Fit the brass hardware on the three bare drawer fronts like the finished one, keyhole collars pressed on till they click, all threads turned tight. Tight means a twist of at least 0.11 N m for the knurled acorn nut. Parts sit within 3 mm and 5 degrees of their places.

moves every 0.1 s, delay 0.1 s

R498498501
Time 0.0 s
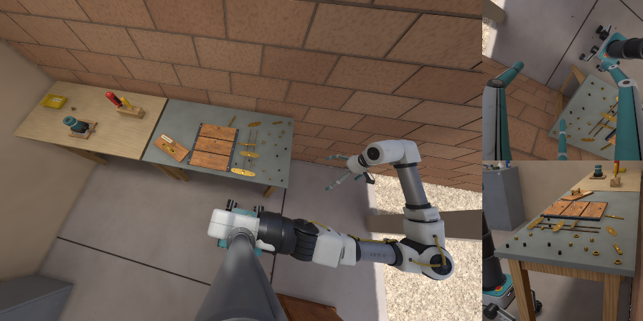C569 R625700306500600500402500520175t500404700i583548700m417548700e646647223

B501501504
B502503513
B505506527
B507510541
B509513553
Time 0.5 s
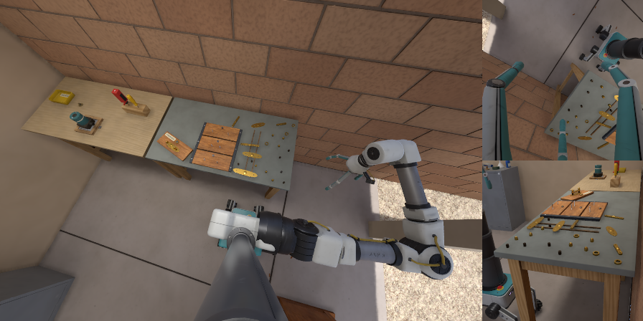C569 R624700307500600500402500520175t500404700i583548700m417548700e644648224

B511515563
B512517572
B513518577
R497498503 B513518580
B514518580
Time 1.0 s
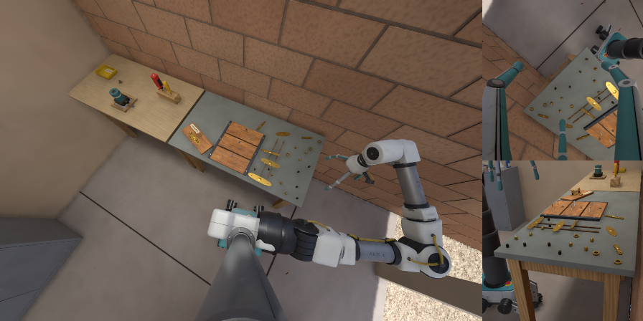C569 R624700306500600500402500520175t500404700i583548700m417548700e645648223

B514518578
R502499494 B513516572
B511514564
B509512555
B506510542
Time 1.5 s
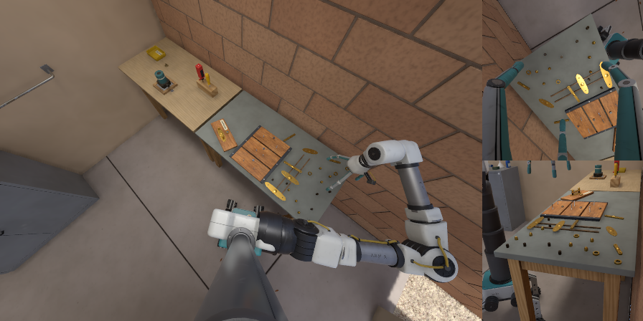C569 R625699306500600500402500520175t500404700i583548700m417548700e646645220

B504508529
B503504514
hold
hold
hold
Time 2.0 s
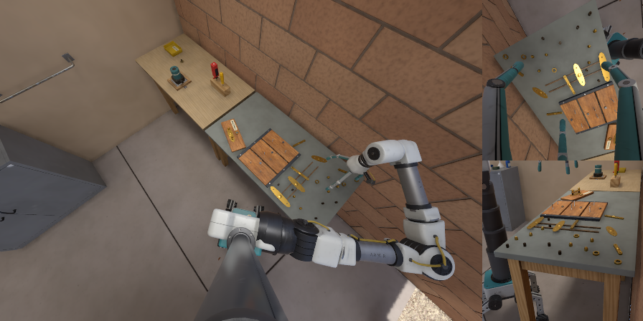C569 R625699306500600500402500520175t500404700i583548700m417548700e647647222

hold
hold
hold
R504502502t500501500i499500500m501500500
R513507503t500507500i494497500m506497500
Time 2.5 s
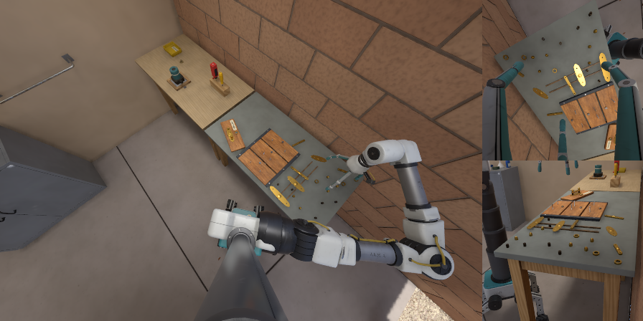C569 R625700307500600500402500520175t500404700i583548700m417548700e646647223

R526514505t500512500i490494500m510494500
R537521506500499500500t500511500i490494500m510494500
R550530509t500511500i491494500m509494500
R561537510500498499500t500511500i491494500m509494500
R569542511t500511500i491495500m509495500
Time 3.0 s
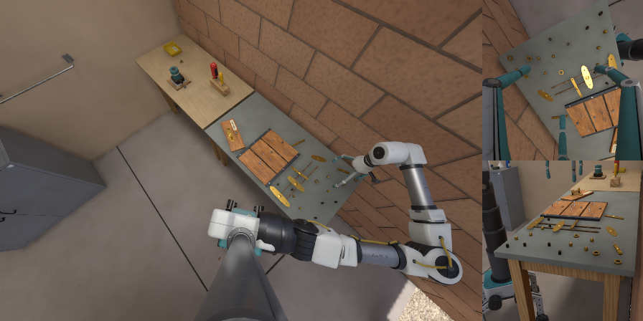C569 R640708309499600500402500519141t500423700i567538700m433538700e646643221

R572546511500498499500t500511500i490495500m510495500
R572548511500498499500t500511500i490495500m510495500
R571549511501498499500t500511500i490495500m510494500
R570551511501498499500t500511500i490494500m510494500
R569552510t500511500i490494500m510494500
